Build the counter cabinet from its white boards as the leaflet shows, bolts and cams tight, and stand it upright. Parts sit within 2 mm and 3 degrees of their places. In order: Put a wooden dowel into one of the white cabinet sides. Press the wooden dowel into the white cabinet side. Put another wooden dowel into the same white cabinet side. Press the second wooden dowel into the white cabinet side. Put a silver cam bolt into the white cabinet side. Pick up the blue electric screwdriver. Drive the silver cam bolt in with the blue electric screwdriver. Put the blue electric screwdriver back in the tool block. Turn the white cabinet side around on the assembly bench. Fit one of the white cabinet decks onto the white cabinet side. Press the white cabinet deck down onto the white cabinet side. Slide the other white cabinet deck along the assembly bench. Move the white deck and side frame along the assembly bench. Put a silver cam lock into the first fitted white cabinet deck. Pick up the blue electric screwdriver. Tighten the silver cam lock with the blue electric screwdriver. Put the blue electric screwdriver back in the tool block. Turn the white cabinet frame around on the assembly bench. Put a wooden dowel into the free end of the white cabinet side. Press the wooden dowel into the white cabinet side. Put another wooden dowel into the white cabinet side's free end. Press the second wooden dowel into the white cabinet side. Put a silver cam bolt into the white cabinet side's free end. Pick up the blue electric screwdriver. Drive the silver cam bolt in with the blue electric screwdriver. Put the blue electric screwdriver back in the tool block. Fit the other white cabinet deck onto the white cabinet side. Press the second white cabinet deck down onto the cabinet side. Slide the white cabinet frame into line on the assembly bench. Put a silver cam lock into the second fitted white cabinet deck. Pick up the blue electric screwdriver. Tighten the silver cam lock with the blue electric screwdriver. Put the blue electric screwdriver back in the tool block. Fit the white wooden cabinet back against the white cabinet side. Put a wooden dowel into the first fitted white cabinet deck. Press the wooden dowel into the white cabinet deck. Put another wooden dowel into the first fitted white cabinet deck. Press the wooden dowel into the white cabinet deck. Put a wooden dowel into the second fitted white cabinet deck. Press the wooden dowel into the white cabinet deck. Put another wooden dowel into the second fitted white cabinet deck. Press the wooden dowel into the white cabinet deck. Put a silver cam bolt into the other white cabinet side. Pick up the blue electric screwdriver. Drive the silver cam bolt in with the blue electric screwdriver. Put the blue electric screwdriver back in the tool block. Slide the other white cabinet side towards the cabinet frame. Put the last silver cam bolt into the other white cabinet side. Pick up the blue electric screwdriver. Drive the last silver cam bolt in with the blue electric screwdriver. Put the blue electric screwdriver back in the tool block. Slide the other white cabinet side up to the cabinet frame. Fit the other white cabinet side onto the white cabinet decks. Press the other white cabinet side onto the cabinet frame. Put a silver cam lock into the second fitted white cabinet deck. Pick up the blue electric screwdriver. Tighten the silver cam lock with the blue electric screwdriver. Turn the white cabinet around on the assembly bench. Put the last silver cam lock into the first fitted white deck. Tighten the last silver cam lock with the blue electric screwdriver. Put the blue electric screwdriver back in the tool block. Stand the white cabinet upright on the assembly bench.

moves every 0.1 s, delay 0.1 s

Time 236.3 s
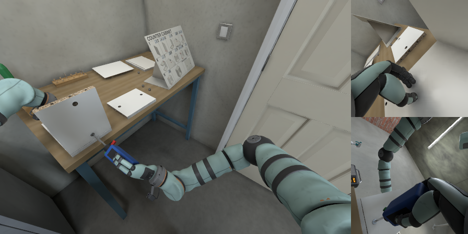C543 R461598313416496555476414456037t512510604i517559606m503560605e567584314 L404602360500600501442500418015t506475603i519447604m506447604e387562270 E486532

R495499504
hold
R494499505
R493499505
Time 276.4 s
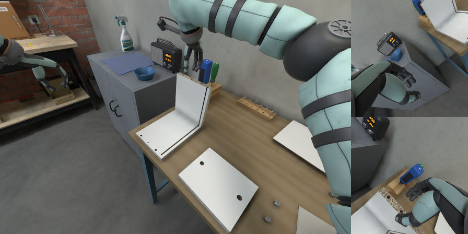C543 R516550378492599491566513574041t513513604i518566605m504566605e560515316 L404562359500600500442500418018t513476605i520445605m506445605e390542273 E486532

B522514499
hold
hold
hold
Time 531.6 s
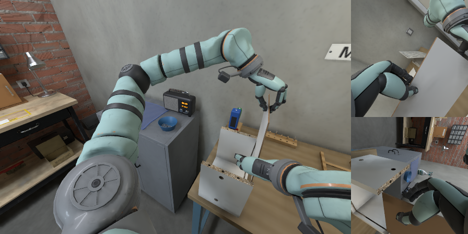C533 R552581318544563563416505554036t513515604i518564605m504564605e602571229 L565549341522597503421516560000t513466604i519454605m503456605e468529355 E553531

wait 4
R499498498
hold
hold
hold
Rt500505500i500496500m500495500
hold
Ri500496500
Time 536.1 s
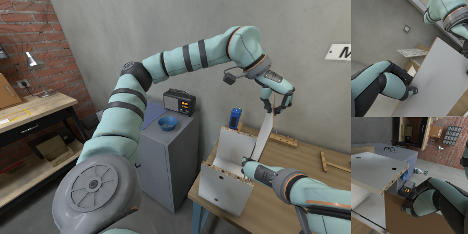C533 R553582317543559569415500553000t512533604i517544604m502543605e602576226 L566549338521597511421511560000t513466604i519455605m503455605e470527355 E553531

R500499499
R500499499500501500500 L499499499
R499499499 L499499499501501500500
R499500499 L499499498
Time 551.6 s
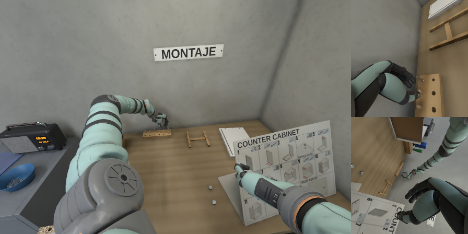C533 R545574304544557569416499554030t512517605i517560605m503560606e604572226 L475630431500600499431500428016t513475604i520446605m505446605e442552353 E553531

hold
L501498498
hold
R500499499 L501502499
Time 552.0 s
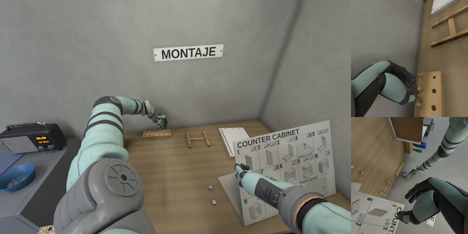C533 R545574304544557569416499554030t512517605i517560605m503560606e604572226 L475631432500600500431500427016t513475604i520446605m505446605e442552354 E553531

L503508499
L503511499501500500500
L502511498
L500508498
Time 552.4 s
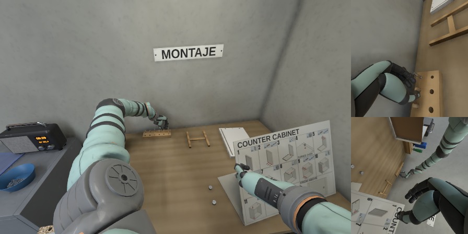C533 R545574304544557569416499554030t512517605i517560605m503560606e604572226 L475635432500600500431500427016t513475604i520446605m505446605e444556354 E553531

hold
hold
hold
hold
hold
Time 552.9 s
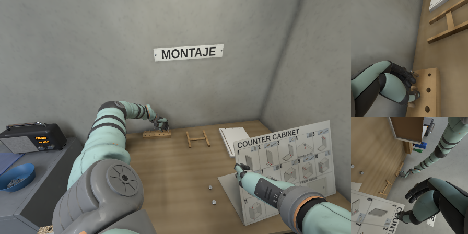C533 R545574304544557569416499554030t512517605i517560605m503560606e604572226 L475637432500600501431500427016t513475604i520446605m505446605e444557354 E553531

L501497498
hold
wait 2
Lt500496500i500504500m500505500
hold
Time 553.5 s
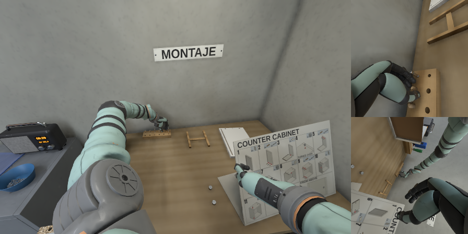C533 R545574304544557569416499554030t512517605i517560605m503560606e604572226 L476637432500600501431500427015t513474604i520447605m505447605e444556354 E553531

Lt500496500i500505500m500505500
Lt500496500i500504500m500504500
Lt500498499i500501499m500502499
Lt500496499i499502499m500502499
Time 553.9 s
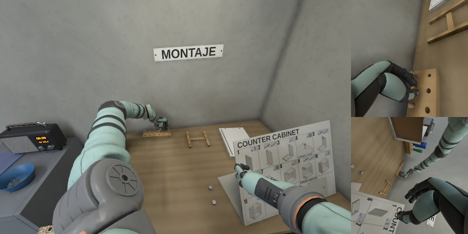C533 R545574304544557569416499554030t512517605i517560605m503560606e604572226 L476637432500600501431500427005t513470604i520452605m505453605e444556354 E553531

Lt500501500i499500500
Lt500497499i500502500m500502499
Lt500498500m500502500
hold
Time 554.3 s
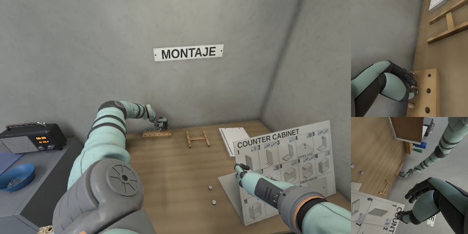C533 R545574304544557569416499554030t512517605i517560605m503560606e604572226 L476637432500600501431500427003t513468604i520453605m505454604e444556354 E553531

hold
hold
L500495499t500497499m500502499
L500491499
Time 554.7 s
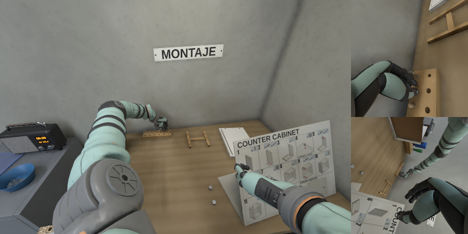C533 R545574304544557569416499554030t512517605i517560605m503560606e604572226 L476636432500600501431500427002t513468604i520453605m505454605e444556354 E553531

L500487498
L500483498
L499474496500502500500
L497460493500506500500
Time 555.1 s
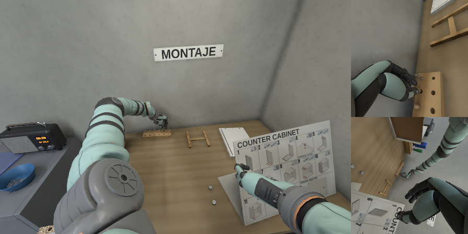C533 R545574304544557569416499554030t512517605i517560605m503560606e604572226 L476629431500600501430500428001t513468604i520453605m505454605e442551353 E553531

L496449489500510499500
L495443485500511499500
L494441483500511499500i499502499
L493440483499511499500
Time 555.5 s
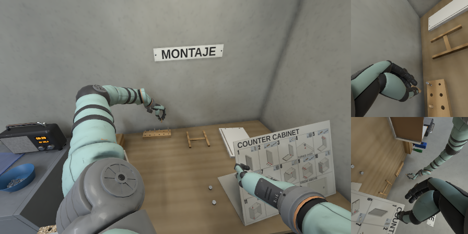C533 R545574304544557569416499554030t512517605i517560605m503560606e604572226 L473606426501600501420501439001t513468604i520453605m505454605e434538348 E553531

L493440482499512500500i500502500
L493440482499512500500i500501500
L493441482499512499500
L493441481500513499500
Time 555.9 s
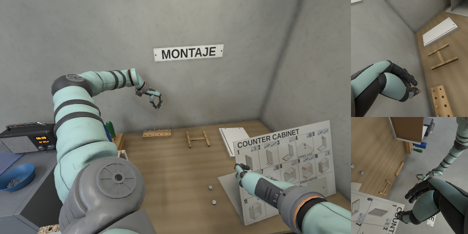C533 R545574304544557569416499554030t512517605i517560605m503560606e604572226 L470581420501600501411501454001t513468604i520454605m505455605e428529341 E553531

L493450482500513499500
L494468485499512499500
L497483490499509499500
hold
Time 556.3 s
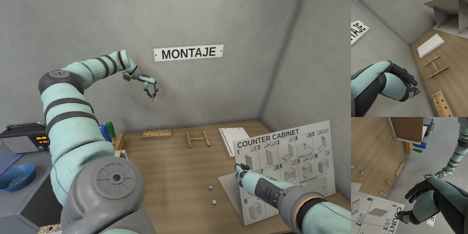C533 R545574304544557569416499554030t512517605i517560605m503560606e604572226 L468567414502600500405502470001t513468604i520454605m505455605e426527339 E553531

hold
L500498498500501500500
hold
hold
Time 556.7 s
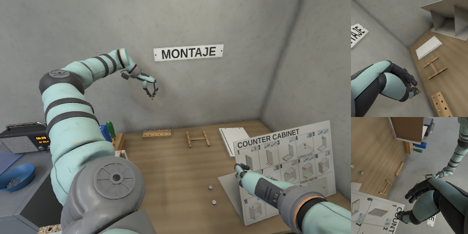C533 R545574304544557569416499554030t512517605i517560605m503560606e604572226 L468566414502600500404502471001t513468604i520454605m505455605e426527339 E553531

B498497503
B492490513
B483479526
B475468538
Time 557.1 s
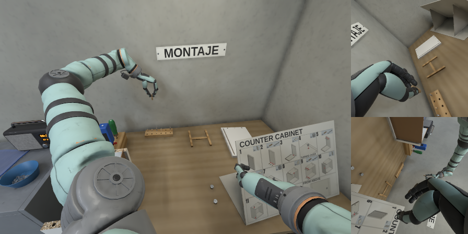C534 R545574303544557569416500554030t512517605i517560605m503560606e603572222 L468568412502600499404502471001t513468604i520454605m505455605e425526335 E553531

B469459548
B466454554
B464452556
L503501501 B465453555
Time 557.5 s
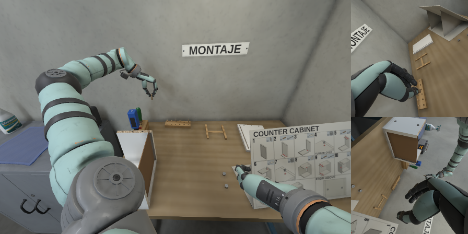C533 R545573304544556570416499554030t512517605i517560605m503560606e605572226 L468565413503600500404503471001t513468604i520454605m505455605e427527339 E553531

B469457551
B474464543
B480474532
B487485519
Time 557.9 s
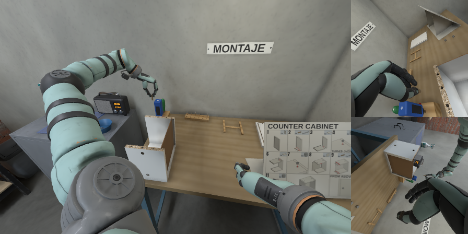C533 R545574305544556570416499554030t512517605i517560605m503560606e604572228 L468566414503600500404502471001t513468604i520454605m505455605e427527342 E553531

hold
hold
hold
hold
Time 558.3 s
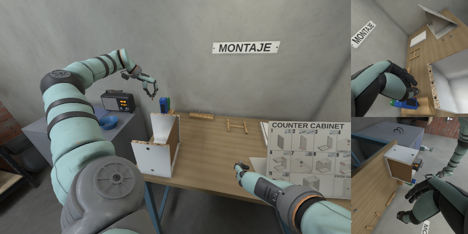C533 R545574305544557569416500554030t512517605i517560605m503560606e604572226 L468567414502600500404502471001t513468604i520454605m505455605e427527339 E553531

hold
hold
hold
hold
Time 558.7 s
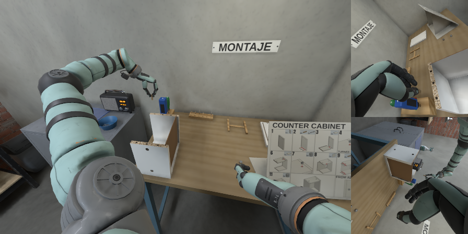C533 R545574304544557570416499554030t512517605i517560605m503560606e604572227 L468566414502600500404502471001t513468604i520454605m505455605e426527339 E553531

hold
hold
L500511499
L499523497501500499500
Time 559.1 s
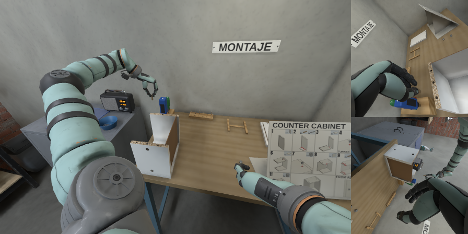C533 R545574304544557569416500554030t512517605i517560605m503560606e604572226 L468569414502600500404502471001t513468604i520454605m505455605e426527339 E553531

L499529497
L499528497
L499517498
L499505499
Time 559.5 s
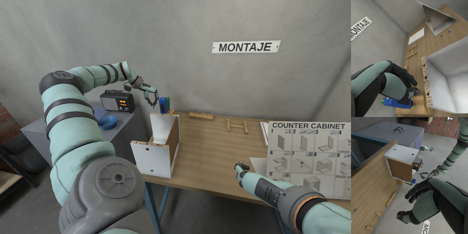C533 R545574304544557569416499554030t512517605i517560605m503560606e604572226 L468580414503600501404503471001t513468604i520454605m505455605e426528339 E553531

hold
hold
hold
L500498498
hold
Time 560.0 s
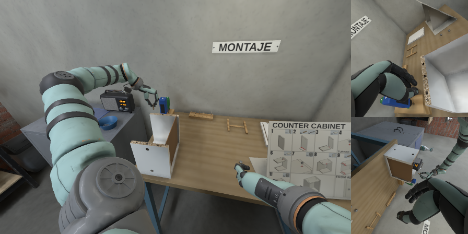C533 R545574304544557569416499554030t512517605i517560605m503560606e604572226 L468580414503600501404503471001t513468604i520454605m505455605e426528339 E553531

L500499498
hold
hold
hold
L499503498499499496500
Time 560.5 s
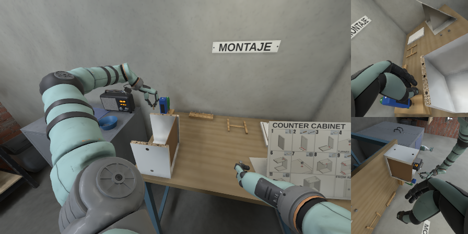C533 R545574304544557569416499554030t512517605i517560605m503560606e604572226 L468581414503600500404503471001t513468604i520454605m505455605e426528339 E553531

L499508498497499493500
L499508498498500495500
L499506498499500498500
L500505498
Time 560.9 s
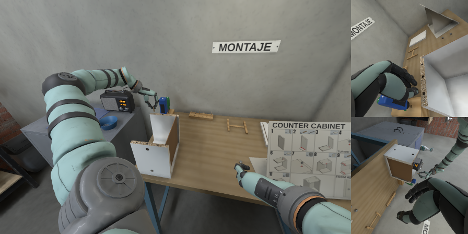C533 R545574304544557569416499554030t512517605i517560605m503560606e604572226 L468584413510599498405509470001t513468604i520454605m505455605e426529340 E553531

L500504498
hold
L500499498
hold
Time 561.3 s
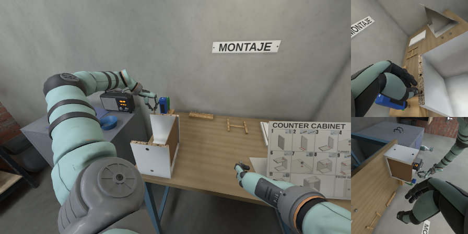C533 R545574304544557569416499554030t512517605i517560605m503560606e604572226 L468586413510599497405509470001t513468604i520454605m505455605e426529340 E553531

hold
L500499498
L500500498
L500501498
L500501498
L500501498
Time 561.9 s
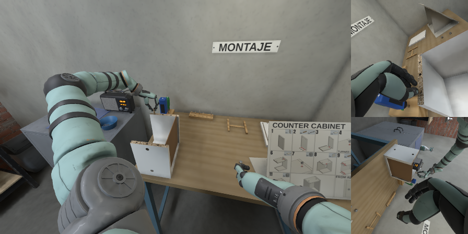C533 R545574304544557569416499554030t512517605i517560605m503560606e604572226 L468587413510599497405509470001t513468604i520454605m505455605e427530340 E553531

hold
L500500498
L500500498
hold
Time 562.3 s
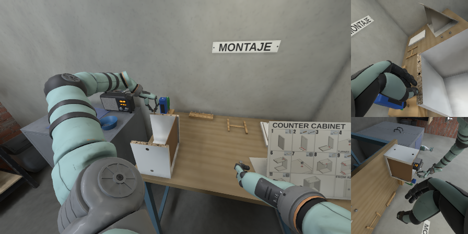C533 R545574304544557569416499554030t512517605i517560605m503560606e604572226 L468588413510599497405509470001t513468604i520454605m505455605e427530340 E553531

hold
Lt500499500
Lt500501500i500500501m500501500
Li500499500m500499500
Lt500502500i500498500m500498500
Lt500502500i500497499m500497500
Lt500503500i500496500m500496500
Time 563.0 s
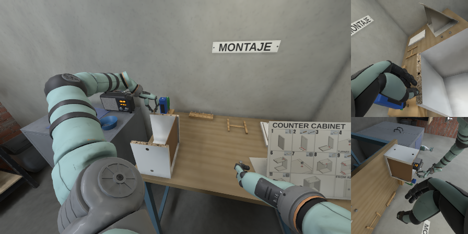C533 R545574304544557569416499554030t512517605i517560605m503560606e604572226 L468588413510599497405509470005t513470604i520452605m505453605e427530340 E553531

Lt500503500i500496500m500495500
Lm500497500
Lt500502500i500498500m500496500
Lt500502500i500498500
L500495499m500498501
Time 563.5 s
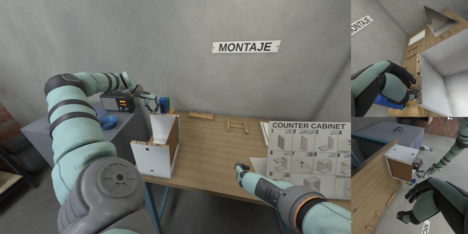C533 R545574304544557569416499554030t512517605i517560605m503560606e604572226 L468588413510599497405509470013t513473604i520448605m505448604e427530341 E553531

L499490499t500502501
L500487498
L502488498
L506491500
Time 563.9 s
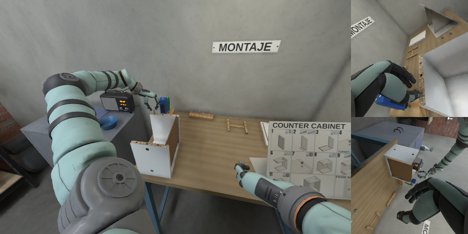C533 R545574304544557569416499554030t512517605i517560605m503560606e604572226 L468584413510599497405509470016t513475605i520447605m505447605e426529340 E553531

L509494502
L509497502
hold
hold
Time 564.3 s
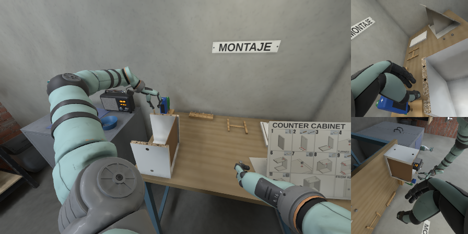C533 R545574304544557569416499554030t512517605i517560605m503560606e604572226 L471584415510599497405509470016t513475605i520447605m505447605e428530341 E553531

hold
hold
hold
L500499498
L500501498
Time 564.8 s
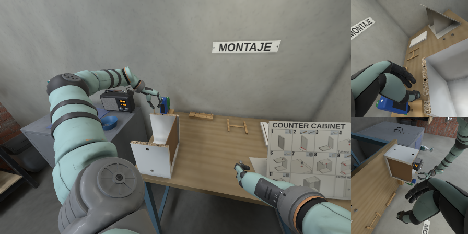C533 R545574304544557569416499554030t512517605i517560605m503560606e604572226 L471583415510599497405509470016t513475605i520447605m505447605e428530341 E553531

L500503498
L500504498
L500505498
L500507498
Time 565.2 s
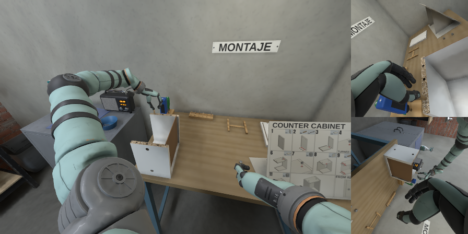C533 R545574304544557569416499554030t512517605i517560605m503560606e604572226 L471585415510599498405509470015t512475605i520447605m505447605e428530342 E553531

L500509499
L500511500t501501500
L501512500t502502500
L501513500
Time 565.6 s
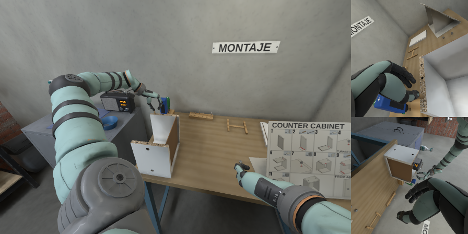C533 R545574305544557570416499554030t512517605i517560605m503560606e604572227 L471587415510599498405509470014t512473604i520447605m505447605e428531343 E553531

L502515500t502504501
L503516500
L503517500t502506502
L501500502500500500500t503508503i500498501m500498500
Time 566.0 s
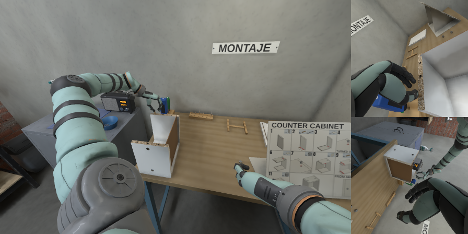C533 R545574305544556570416499554030t512517605i517560605m503560606e604573228 L471589416510599498405509470012t511471602i520447605m505447605e429531344 E553531

Lt503510503
Li500499500
Lt500501501
Lt500498500
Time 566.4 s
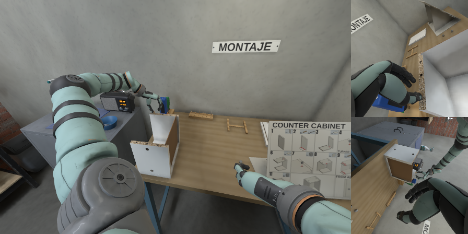C533 R545574304544557569416500554030t512517605i517560605m503560606e604572225 L471589415510600498405508470024t514481605i520445605m505445605e428531341 E553531

Lt500496499i500501500m500502500
L500495498t500494499
L499493500t499494499
L500490500500500501500
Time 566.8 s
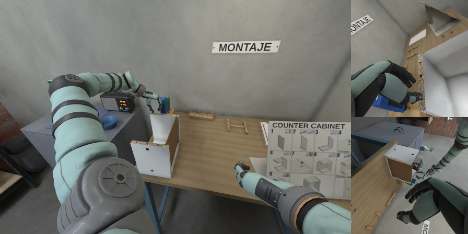C533 R545574304544557569416499554030t512517605i517560605m503560606e604572226 L471588415510599498405509470019t513477605i520446605m505446606e428531342 E553531

L501489497501500503500t499499500
L502494495501500506500
L503500494502500507500
L502501495501500505500
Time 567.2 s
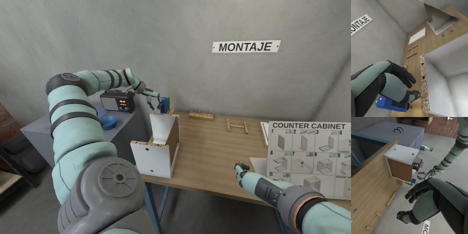C533 R545574304544557569416500554030t512517605i517560605m503560606e604572226 L471586414504600499405503470016t513475605i520446605m505447605e427529341 E553531

L501500497
L500500499500500501500
hold
hold
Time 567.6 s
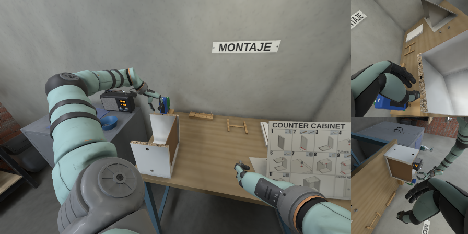C533 R545574304544557569416499554030t512517605i517560605m503560606e604572226 L471587414500600500405500470016t513475605i520446605m505447605e427529341 E553531

hold
L501500498
L501502500
L501503500
